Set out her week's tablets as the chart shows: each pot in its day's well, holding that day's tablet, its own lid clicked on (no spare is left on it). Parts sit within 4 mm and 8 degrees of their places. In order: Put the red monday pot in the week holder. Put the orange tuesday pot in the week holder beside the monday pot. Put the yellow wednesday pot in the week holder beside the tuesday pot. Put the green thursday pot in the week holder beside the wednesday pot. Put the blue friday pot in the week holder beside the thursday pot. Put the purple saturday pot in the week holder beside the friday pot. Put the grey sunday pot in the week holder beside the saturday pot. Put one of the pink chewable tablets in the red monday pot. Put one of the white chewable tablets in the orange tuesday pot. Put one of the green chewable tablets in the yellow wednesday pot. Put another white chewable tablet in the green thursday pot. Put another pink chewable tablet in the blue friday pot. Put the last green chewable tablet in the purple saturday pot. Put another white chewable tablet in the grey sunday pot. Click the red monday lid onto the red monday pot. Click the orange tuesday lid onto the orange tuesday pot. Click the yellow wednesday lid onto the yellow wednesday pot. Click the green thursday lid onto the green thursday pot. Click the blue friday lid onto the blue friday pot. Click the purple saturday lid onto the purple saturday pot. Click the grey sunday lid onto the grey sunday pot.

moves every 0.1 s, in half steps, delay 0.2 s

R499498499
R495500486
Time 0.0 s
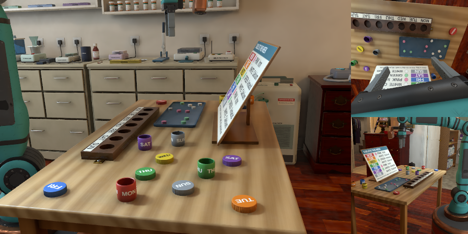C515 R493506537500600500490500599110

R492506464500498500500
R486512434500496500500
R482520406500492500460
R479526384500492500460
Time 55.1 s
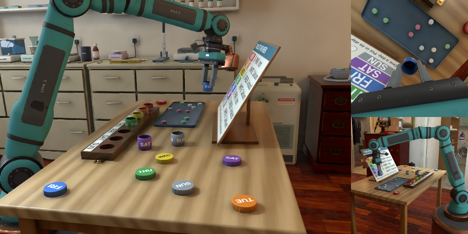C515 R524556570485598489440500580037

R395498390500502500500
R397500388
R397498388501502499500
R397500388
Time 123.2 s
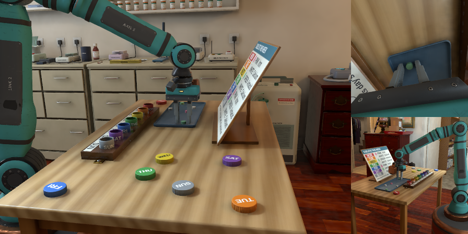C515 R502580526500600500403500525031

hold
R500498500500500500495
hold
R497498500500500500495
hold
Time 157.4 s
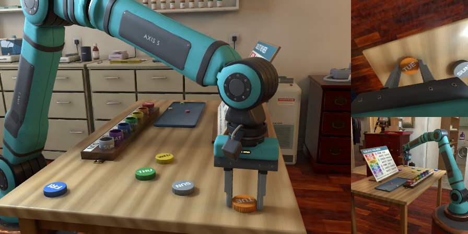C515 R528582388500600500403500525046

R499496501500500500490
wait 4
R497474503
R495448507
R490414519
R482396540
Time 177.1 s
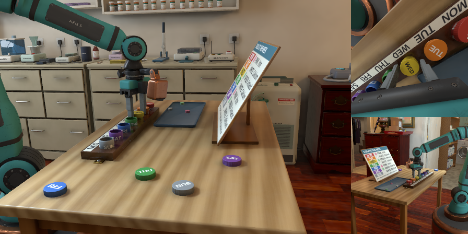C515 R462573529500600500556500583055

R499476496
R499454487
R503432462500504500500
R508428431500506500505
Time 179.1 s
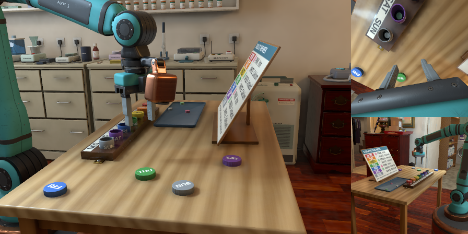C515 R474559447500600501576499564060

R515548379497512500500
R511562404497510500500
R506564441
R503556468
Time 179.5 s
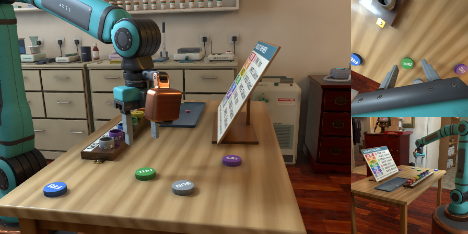C515 R477565427500600501580499560060

R502538487
R499522496
hold
R499502501
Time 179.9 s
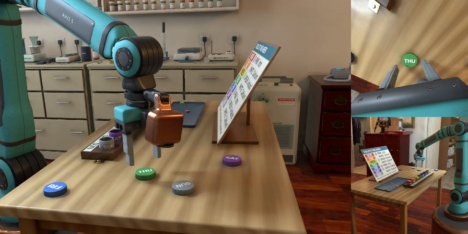C515 R478573423500600500581500558060

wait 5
R497496503
hold
hold
R500522503
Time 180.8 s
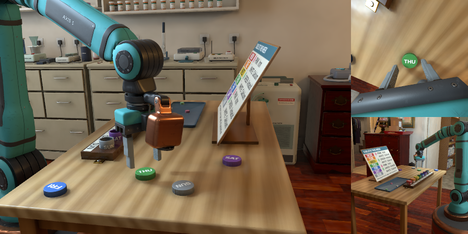C515 R478574423500600500581500559060

R500542503
R500550503
R499540501
hold
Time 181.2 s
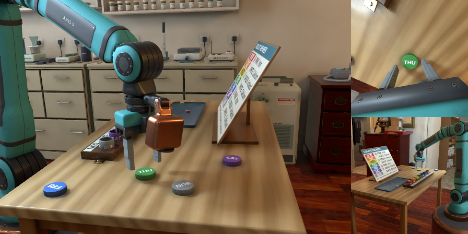C515 R478577423500600500581500559060

R499508501
hold
hold
hold
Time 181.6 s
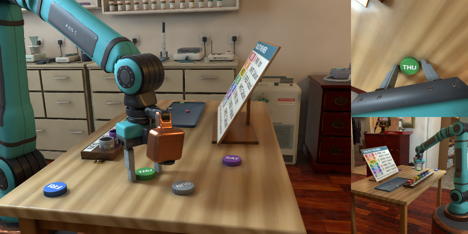C515 R478581423500600500581500559060

R499498501500500500460
R499498501500500500460
R499498501500500500460
R499498501500500500490
R499498501500500500490
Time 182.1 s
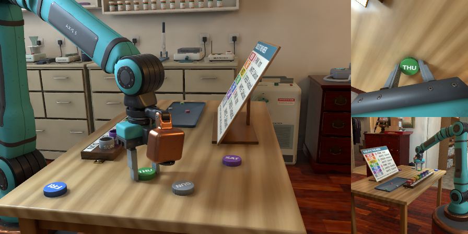C515 R478581423500600500581500559045

R499498501500500500490
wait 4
R497476503
R497450505
R495416512
R493394525
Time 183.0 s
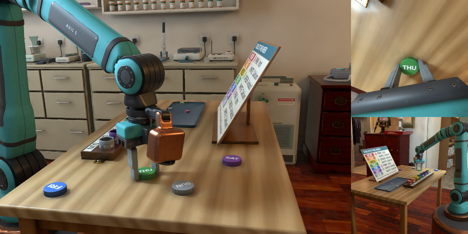C515 R478579424500600500581500559045

R487394552
R481406584
R474430612
R471448629
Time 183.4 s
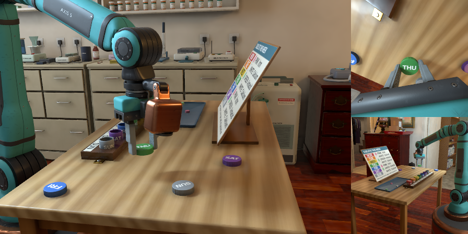C515 R476564430500600500581500558045

R470462637
R468470641
R468478644
R468482644
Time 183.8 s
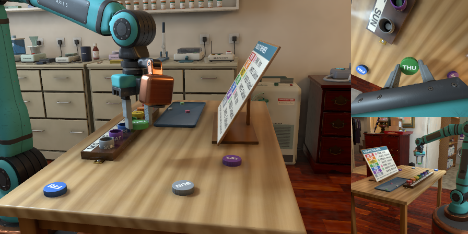C515 R472557450500600499581501558045

R468490644
R468494644
R468500644
R468504644
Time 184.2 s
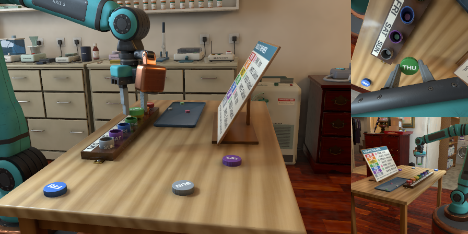C515 R467555472500600499581501559045

R467510643
R468514641
R470520632
R474522618
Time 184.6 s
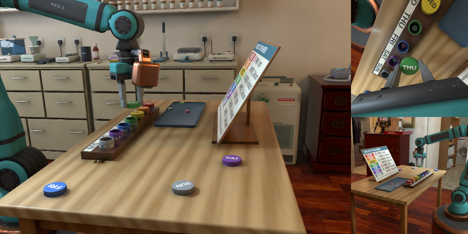C515 R462556495500600499581501558045

R480526588
R486526559
R493520531
hold
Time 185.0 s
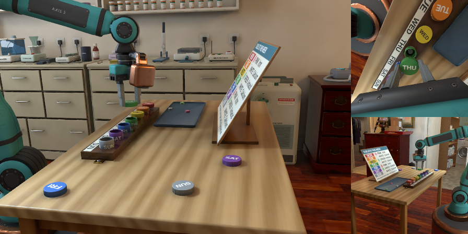C515 R459560510500600499581501559045

hold
hold
hold
hold
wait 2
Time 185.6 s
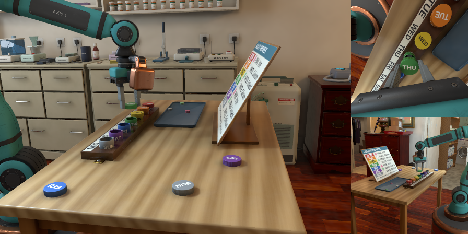C515 R459561512500600500581500559045

R499500499
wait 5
R497520500
R499542499
R499552499
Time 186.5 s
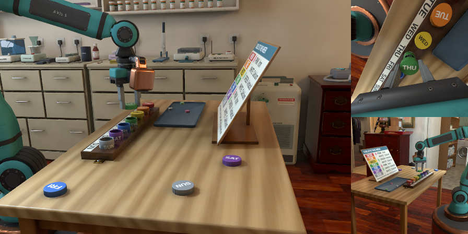C515 R459562512500600500581500559045

R500548500
R497536500
R497528500
R497524500
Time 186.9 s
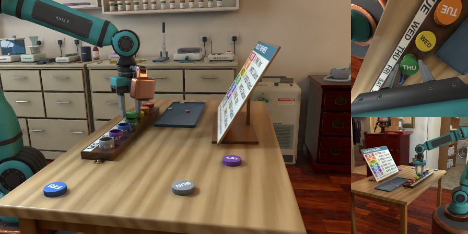C515 R459570512500600500581500559045

R497524500
R500522500
R500518500
R500518500
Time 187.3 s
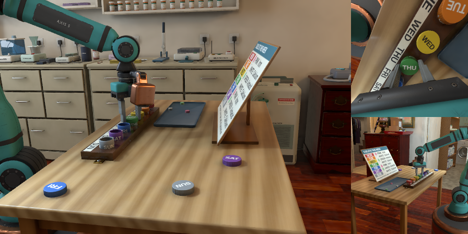C515 R459573512500600500581500559045

R500516500
R499510501
R499502501
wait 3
R499502499501500499510
hold
hold
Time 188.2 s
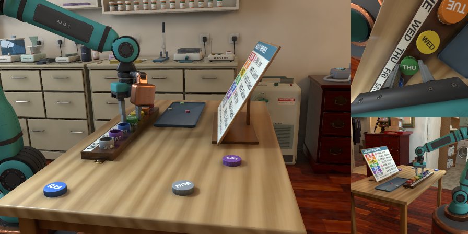C515 R459573512500600500581500558045

R499498501500500500500
R499496501
hold
hold
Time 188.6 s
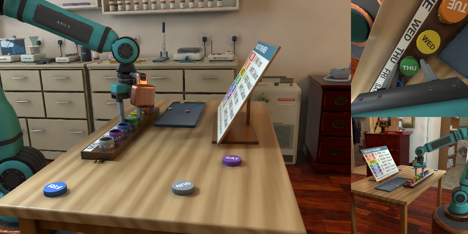C515 R459574512500600500581500559055

R496476496
R494454487
R488432460
R479426432500500500505
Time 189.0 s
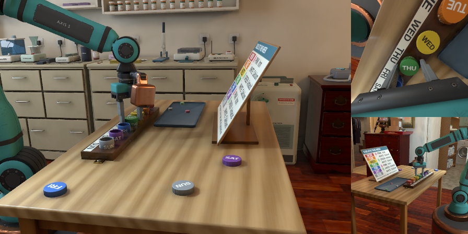C515 R459572512500600500581500559055

R471436399
R465450378
R460466363
R461474358
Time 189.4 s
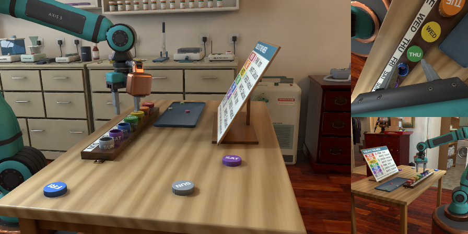C515 R456562501500600501581500558060

R459480356
R458482355
R457488353
R457492353
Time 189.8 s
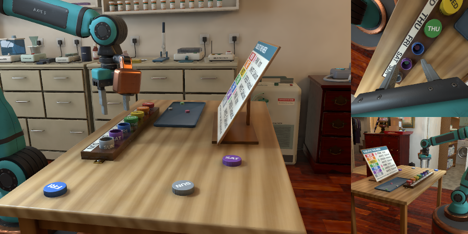C515 R450558479500600501581499558060

R457498353
R457502353
R458508352
R460512353
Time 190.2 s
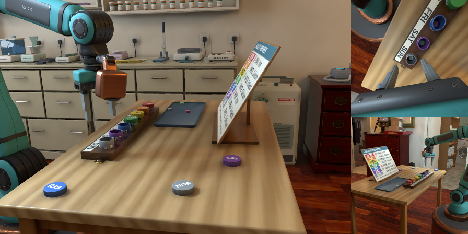C515 R444556457501600501581499558060

R460516353
R458520355
R458526355
R459532359
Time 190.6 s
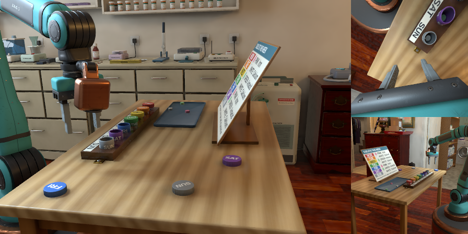C515 R438558434501600501581499558060

R464550379
R471562405
R481564439
R489556467
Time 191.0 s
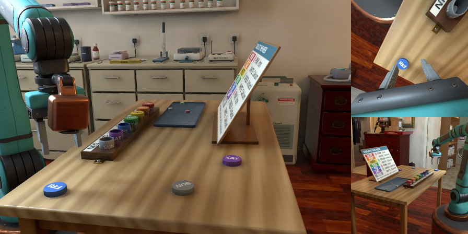C515 R433564413501600501581499558060

R495538486
R497522497
R497510500
R499504501
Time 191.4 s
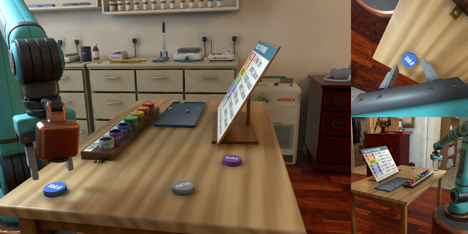C515 R431572407500600500581500558060

hold
hold
hold
hold
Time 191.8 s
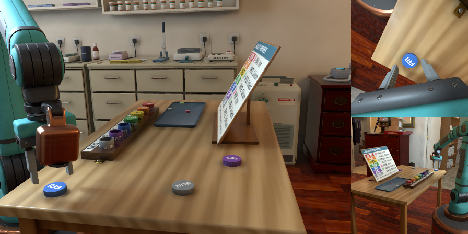C515 R431574407500600500581500559060

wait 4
R498522504
R498542504
R500550503
R499538501
R499520501
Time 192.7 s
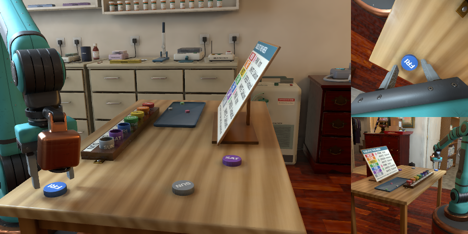C515 R431579407500600500581500559060

hold
hold
hold
R499498501500500500460
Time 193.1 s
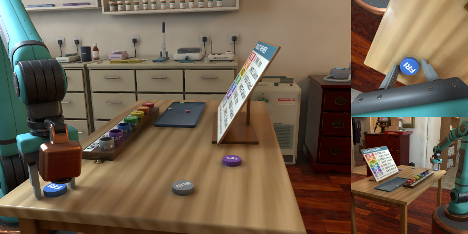C515 R431581407500600500581500559060

R499498501500500500460
R499498501500500500460
R499498501500500500490
R499498501500500500490
R499498501500500500490
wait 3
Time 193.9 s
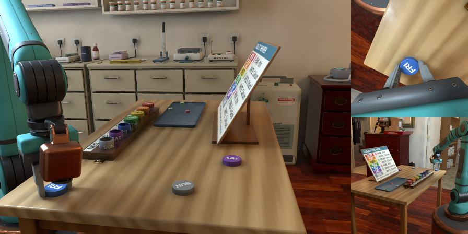C515 R431581407500600500581500559045

hold
R499476501
R498450504
R501416513
R504396526
R513396553
R521408583
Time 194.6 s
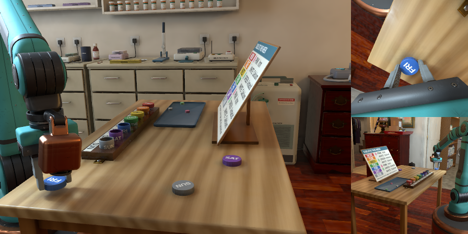C515 R431574408500600500581500559045

R530430611
R533448626
R535462635
R537470639
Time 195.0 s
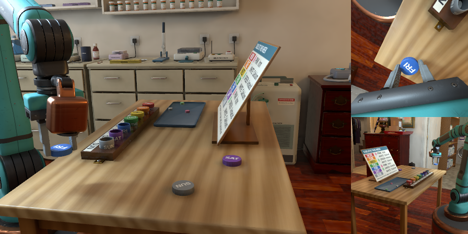C515 R435560420499600500581501559045

R536476642
R538484644
R538490644
R538494644
